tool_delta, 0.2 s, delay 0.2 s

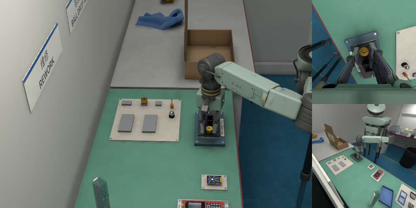R 145 1001 1248, 0 100 0, -94 0 35, 24. Base. Camera 1059, -2 58 81, 100 4 0

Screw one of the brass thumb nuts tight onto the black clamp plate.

R500500500500500611496 B500500500
